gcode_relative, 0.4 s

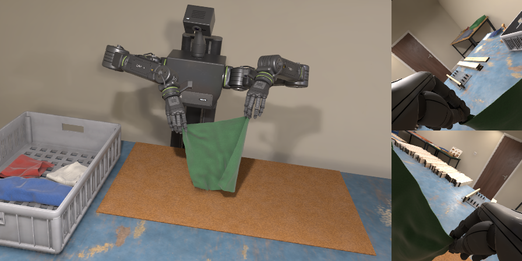R 626 31 236, 10 31 -95, 95 24 18, 0, tips 9 38 105, 19 42 105, 1 41 107, -10 38 102, -23 40 92. L 637 243 328, 27 -8 -96, -92 28 -28, 0, tips 13 -37 105, 21 -38 104, 6 -41 107, -11 -38 103, -24 -40 92. Base. Camera 1873 167 807, -91 -7 -41, -12 99 10

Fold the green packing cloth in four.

T1 G91 G1 X12.8 Y-8.7 Z41.8 A-7.1 B-5.7 C0.3 S0.0
T2 G91 G1 X6.2 Y2.6 Z-5.8 A0.3 B-0.3 C-0.5 S0.0
